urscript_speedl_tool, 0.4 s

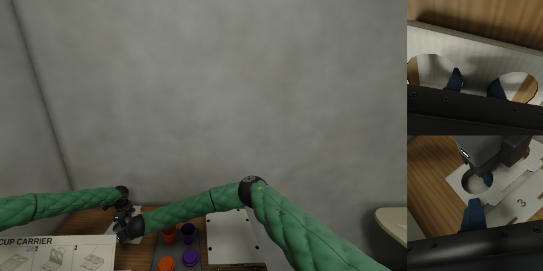R -401 716 583, -62 67 41, 56 0 83, 0. L -443 770 676, 0 100 0, 7 0 100, 35. Base. Camera 1564, 0 32 95, 100 0 0

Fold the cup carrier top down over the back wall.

speedl(in_tool([-0.008, 0.036, -0.069, 0.08, -0.51, -0.11]), a=5) # right
rq_move(254) # right
speedl(in_tool([0.000, 0.000, 0.000, 0.00, 0.00, 0.00]), a=5) # left
rq_move(208) # left
set_base([0.000, 0.000, 0.000])
